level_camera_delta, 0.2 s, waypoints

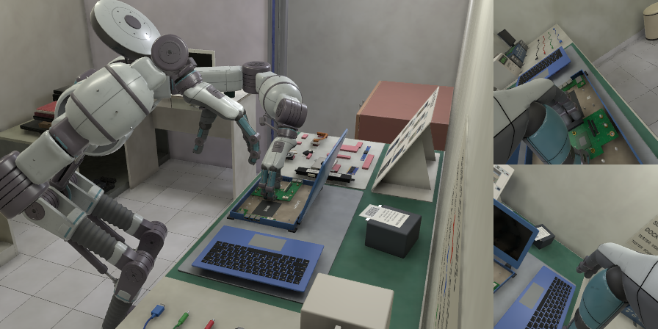R -56 443 1055, 1 100 0, 94 -1 -34, 119, tips 21 -14 152, 30 130 154, 6 130 155. L 76 720 1389, 1 100 2, 37 -2 93, 55, tips 21 -19 153, 33 -95 154, 9 -95 154. Base. Camera 754, -1 41 91, 100 1 0

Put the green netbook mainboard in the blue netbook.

R500500500t500500500 L500503500500500500485t501487498i500505500m500505499
